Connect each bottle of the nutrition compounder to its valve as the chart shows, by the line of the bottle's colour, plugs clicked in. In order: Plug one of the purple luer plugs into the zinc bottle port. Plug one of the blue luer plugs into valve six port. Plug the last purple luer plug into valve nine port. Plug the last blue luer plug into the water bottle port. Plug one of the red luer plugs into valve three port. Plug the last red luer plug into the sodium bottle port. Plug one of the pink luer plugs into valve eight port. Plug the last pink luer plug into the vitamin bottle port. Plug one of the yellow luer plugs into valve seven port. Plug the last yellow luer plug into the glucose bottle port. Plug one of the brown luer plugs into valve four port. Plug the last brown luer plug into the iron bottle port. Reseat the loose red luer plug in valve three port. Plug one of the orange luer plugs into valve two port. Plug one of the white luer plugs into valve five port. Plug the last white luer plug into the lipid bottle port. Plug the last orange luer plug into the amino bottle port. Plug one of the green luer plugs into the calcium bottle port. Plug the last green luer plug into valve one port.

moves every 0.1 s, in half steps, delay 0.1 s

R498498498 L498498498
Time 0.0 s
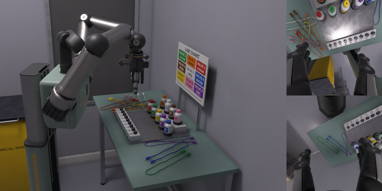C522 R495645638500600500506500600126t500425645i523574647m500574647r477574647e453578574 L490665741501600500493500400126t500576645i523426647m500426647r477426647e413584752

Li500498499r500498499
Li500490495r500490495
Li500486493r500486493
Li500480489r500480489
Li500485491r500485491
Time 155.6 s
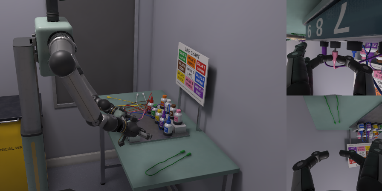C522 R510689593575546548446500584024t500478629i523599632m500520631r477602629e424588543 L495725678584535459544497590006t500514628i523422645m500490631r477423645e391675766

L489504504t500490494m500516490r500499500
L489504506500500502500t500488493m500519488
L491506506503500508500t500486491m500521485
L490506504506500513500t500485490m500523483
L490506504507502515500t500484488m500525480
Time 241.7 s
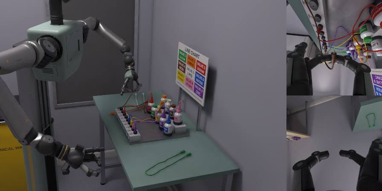C522 R463689520588546506493500600024t500478629i523599632m500520631r477602629e363588517 L489698741526570434592502539006t500511629i523422646m500487631r477422645e413596803

L467520429470448481500
L474520444477456482500
L480524457483462485500
L484528464485466486500
L486534468487470484500
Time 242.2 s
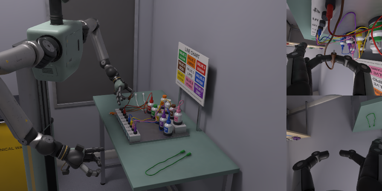C522 R463689520588546506493500600024t500478629i523599632m500520631r477602629e363589517 L484703726559552438573500569006t500511629i523422646m500487630r477422645e416599803

L487546472489472484500e624596454
L486556468489472486500
L487560470490476490500
L488564480495486493500e522600451
L492556489e497566472
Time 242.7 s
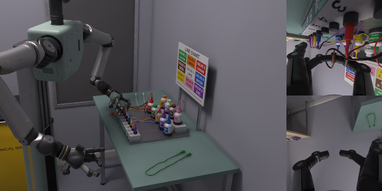C522 R463689520588547506493500600024t500478629i523599632m500520631r477602629e363588517 L482718718577538449555500583006t500511629i523422646m500487631r477422645e443629789

L493530497
hold
hold
hold
hold
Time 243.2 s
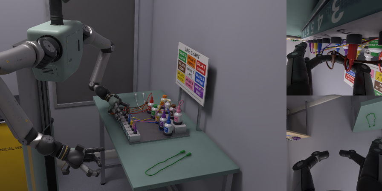C522 R463689520588546506493500600024t500478629i523599632m500520631r477602629e363589517 L482722718578538450555500584006t500511629i523422646m500487631r477422645e442633787

hold
L496500503
hold
hold
hold
L497506505498500498500
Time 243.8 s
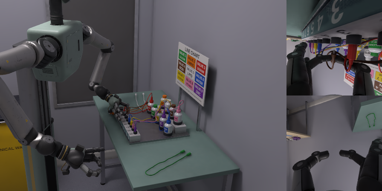C522 R463689520588546506493500600024t500478629i523599632m500520631r477602629e363589517 L482722718578538450555500584006t500511629i523422646m500487631r477422645e442633787

L497512509497500494500e489516496
L497512507e485518497
L497512505e489514498
L498512502498500498500e491512497
L498510500e491510497
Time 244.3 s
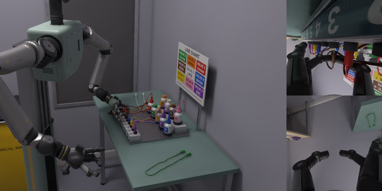C522 R463689520588546506493500600024t500478629i523599632m500520631r477602629e363589517 L482725719579535449555499584006t500511629i523422646m500487631r477422645e440636786

L494506501500500500500e490506502
L493504505e489502504
L491502506e489500504
L489502508e487498506
L489504508500500502500e489496508
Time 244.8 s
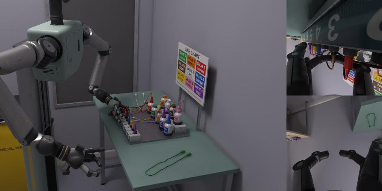C522 R463689519588546506493500600024t500478629i523599632m500520631r477602629e363588517 L481726719579534449555500584006t500511629i523422646m500487631r477422645e437637787

L487504508503500504500e491494508
L485504509505500505500e490490510
L486504511t500483488m500526480e490490510
Le493492507
hold
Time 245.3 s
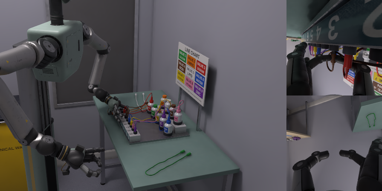C522 R463689519588546506493500600024t500478629i523599632m500520631r477602629e363589517 L481726719578536450554499584006t500511629i523422646m500487631r477422645e435636789

hold
L487504508
L485506509
L487508508
L487510508
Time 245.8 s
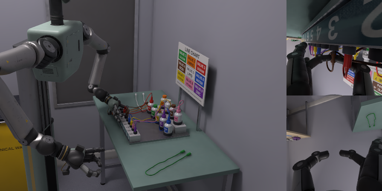C522 R463689519588546506493500600024t500478629i523599632m500520631r477602629e363589517 L481726719578536450554499584006t500510629i523422646m500486632r477422645e435636789

L489512508
L489512508
L489514506
L489516506
L489516508
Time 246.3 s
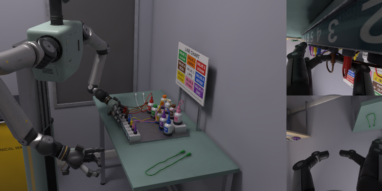C522 R463689519588546506493500600024t500478629i523599632m500520631r477602629e363589517 L480727720578536450554499584006t500510629i523422646m500486632r477422645e434637788

L489518508
L489518508
hold
L489510506
L491504506
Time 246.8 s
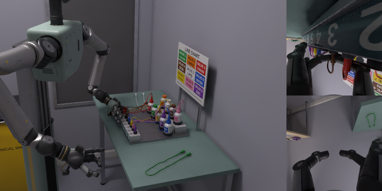C522 R463689519588546506493500600024t500478629i523599632m500520631r477602629e363589517 L480728720578536449554499584006t500510629i523422646m500486632r477422645e434637788

L491502506501500504500
hold
hold
hold
L498498502500500500500
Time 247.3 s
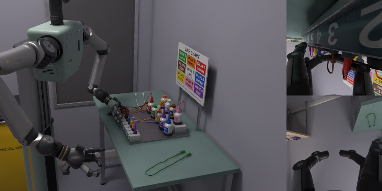C522 R463689519588546506493500600024t500478629i523599632m500520631r477602629e363589517 L480728720578537450555499584006t500511630i523422646m500486632r477422645e435637788

hold
hold
hold
L498500500
hold
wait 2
